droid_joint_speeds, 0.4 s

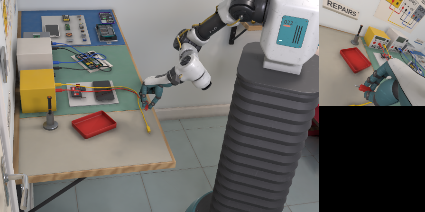R joints -30 38 133 -16 -108 112, 243 -454 110, 18 -19 -96, -9 -98 18, 5, tips 14 32 125, 24 52 126, 6 52 126, -10 43 56, -22 42 51. Torso joints 436. Base. Camera 1564 -95 1020, -81 -19 -56, -28 96 8

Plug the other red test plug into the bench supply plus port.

[-0.02, 0.05, -0.01, 0.05, 0.01, 0.05, 1.00, 0.000, 0.000, 0.000, 0.000, 0.000, 0.000, 0.000, 0.000, 0.000, 0.000, 0.000, 0.000, 0.000, 0.000, 0.000, 0.000, -0.020, -0.055, -0.060]
